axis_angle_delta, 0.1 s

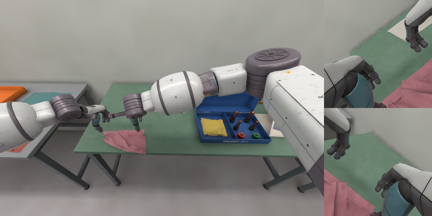R 643 140 93, -6 -2 -100, 99 15 -6, 54, tips 20 19 153, 31 97 156, 6 91 154. L 636 335 95, -5 0 -100, -99 10 5, 51, tips 21 -21 153, 31 -95 155, 6 -90 154. Base. Head 0 44. Camera 198 0 647, 72 0 -69, 0 -100 0

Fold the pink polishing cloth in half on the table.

right position: -0.8 0.0 -1.2; rotation: 0.00 1.00 0.00 3.0; gripper: 5.7; thumb: 0.0 -0.1 0.0; index: -0.1 0.0 0.0; middle: 0.0 0.4 0.1
left position: -0.8 0.1 -1.2; rotation: 0.16 0.99 0.00 3.0; gripper: 5.6; thumb: 0.0 0.1 -0.1; index: -0.1 0.0 0.0; middle: -0.1 -0.6 0.0
base: 0.0 0.0 0.0
head: -0.1 0.0
